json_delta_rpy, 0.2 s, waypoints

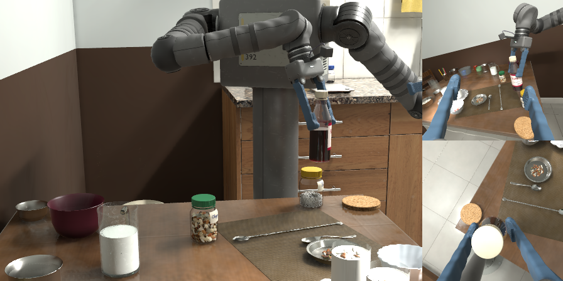R 376 221 236, 16 34 -92, 90 -43 0, 52. L 262 472 333, 70 -71 -8, -67 -62 -41, 124. Camera 1841 502 515, -91 -36 -21, -37 93 -2

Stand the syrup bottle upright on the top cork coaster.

{"right": {"position": {"x": -8.4, "y": 10.0, "z": 0.0}, "rotation": {"roll": 0.1, "pitch": 0.1, "yaw": -0.2}, "grip": 0.35}, "left": {"position": {"x": -0.3, "y": 0.4, "z": -0.3}}}
